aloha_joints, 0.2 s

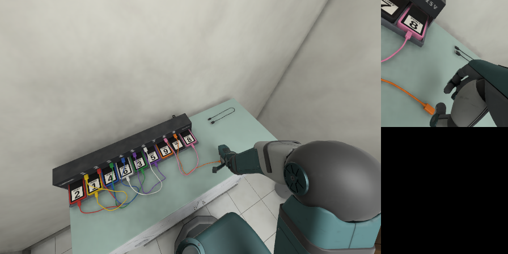R joints -61 33 130 -20 -4, 274 417 54, 4 -2 -100, 43 90 0, 12, tips 17 28 107, 17 66 108, 7 44 74. Torso joints 863. Base. Head 60 55. Camera -23 236 784, 29 50 -82, 87 -50 0
[-1.071, 0.575, 2.274, -0.357, -0.074, 0.12, 0.017, 0.028, 0.107, 0.017, 0.066, 0.108, 0.007, 0.044, 0.074, 0.863, 0.000, 0.000, 0.000, 1.046, 0.959]

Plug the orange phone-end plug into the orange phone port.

[-1.074, 0.572, 2.277, -0.359, -0.073, 0.12, 0.016, 0.028, 0.106, 0.017, 0.066, 0.108, 0.007, 0.044, 0.074, 0.863, 0.010, 0.000, -0.001, 1.045, 0.959]
